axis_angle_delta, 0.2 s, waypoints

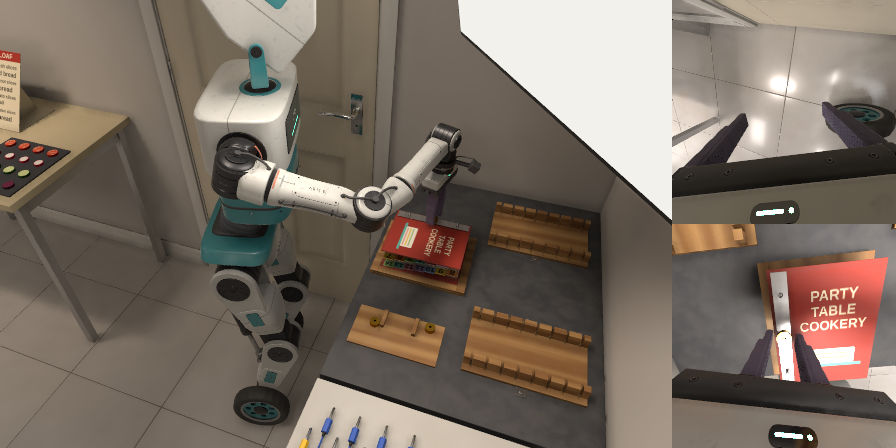R 531 -14 920, 0 0 -100, -50 -87 0, 38. L -180 325 394, -34 0 -94, 94 3 -34, 128. Base. Camera 359 -1116 1860, -7 74 -67, 100 8 -2

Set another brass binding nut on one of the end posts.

right position: -0.1 -0.3 2.4; rotation: 0.00 0.00 1.00 2.0
left position: 0.0 0.0 0.0
base: 0.0 0.0 0.0
